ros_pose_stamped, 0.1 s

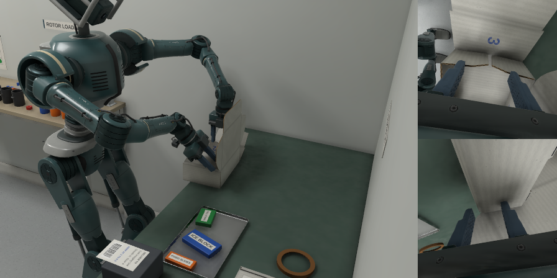R 497 71 899, 58 31 -75, -16 95 26, 43. L 440 289 881, -1 1 -100, 100 1 -1, 70. Base. Camera 984 -1062 1592, -37 82 -44, 91 42 3
right_pose: {position: {x: 0.4966, y: 0.0712, z: 0.8987}, orientation: {x: -0.035, y: 0.935, z: 0.153, w: 0.317}}
right_gripper: {position: 0.0430}
left_pose: {position: {x: 0.4402, y: 0.2888, z: 0.8811}, orientation: {x: -0.704, y: -0.710, z: 0.001, w: 0.005}}
left_gripper: {position: 0.0699}
base: {forward: 0.0000, left: 0.0000, turn_left: 0.000}

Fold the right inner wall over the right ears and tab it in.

right_pose: {position: {x: 0.4987, y: 0.0730, z: 0.8909}, orientation: {x: -0.047, y: 0.940, z: 0.147, w: 0.306}}
right_gripper: {position: 0.0530}
left_pose: {position: {x: 0.4380, y: 0.2906, z: 0.8661}, orientation: {x: -0.698, y: -0.716, z: 0.004, w: 0.007}}
left_gripper: {position: 0.0729}
base: {forward: 0.0000, left: -0.0001, turn_left: 0.000}
